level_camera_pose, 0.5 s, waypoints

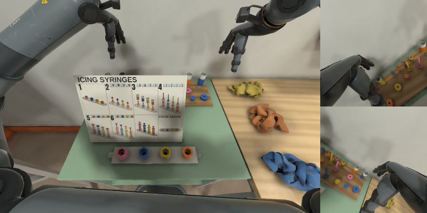R 248 227 399, 0 100 0, 5 0 100, 96, tips 17 -13 122, 29 106 124, 6 107 125, -18 107 121. L -165 217 460, 0 100 0, -5 0 -100, 96, tips 17 13 122, 29 -106 123, 6 -107 125, -18 -107 121. Base. Camera 539, 0 79 62, 100 0 0
R562557350500600500505500600096t500500500i500500500m500500500r500500500 L459554365500600500495500400096t500500500i500500500m500500500r500500500 B500500500

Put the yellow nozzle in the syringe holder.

R563558351500600500505500600096 L460555366500600500495500400096 B533498430
